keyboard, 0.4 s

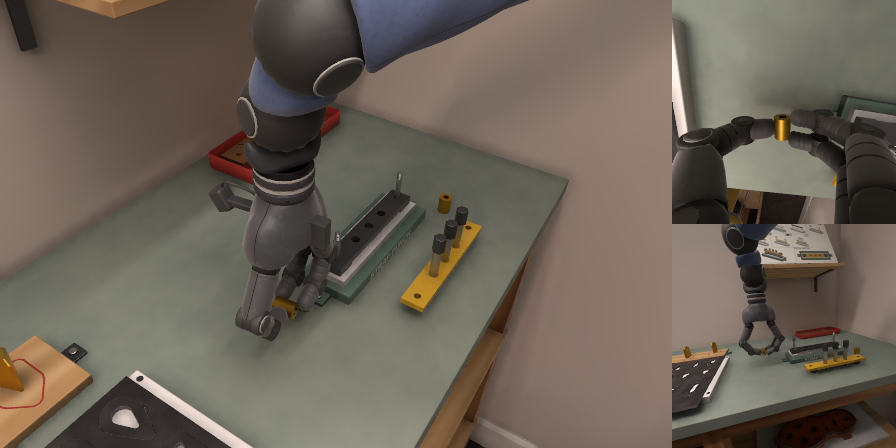R -39 495 455, 0 100 1, 45 -1 89, 15, tips 0 -21 159, 15 16 160, -15 16 160. Base. Camera 1403, 2 62 78, 100 -4 0

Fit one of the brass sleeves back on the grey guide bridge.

> r13 x14 thumb 0 1 0 index 0 -2 0 middle 0 -2 0
